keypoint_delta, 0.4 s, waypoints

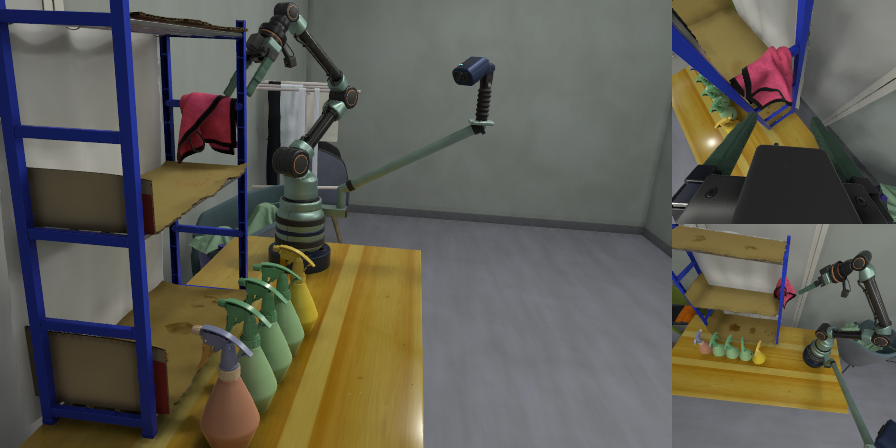R -221 89 1297, -42 78 -47, -66 10 75, 80. Camera 570, 1 30 96, 100 -4 0

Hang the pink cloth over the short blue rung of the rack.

done
